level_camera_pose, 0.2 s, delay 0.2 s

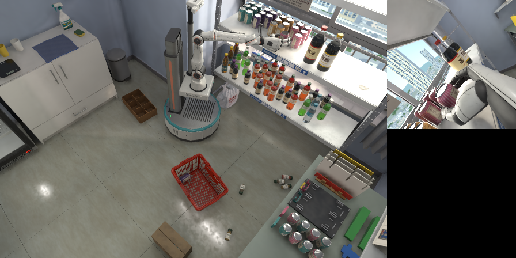R 720 1150 1737, 73 18 66, 67 0 -74, 58, tips 21 25 176, 34 104 178, 9 105 177, -14 61 80, -31 59 72. Base. Camera 2333, 0 81 59, 100 -1 0
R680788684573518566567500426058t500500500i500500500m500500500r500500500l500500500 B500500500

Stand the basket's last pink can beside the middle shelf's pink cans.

R686792691575517564565499424044t503532494i499485497m499483495l501500500
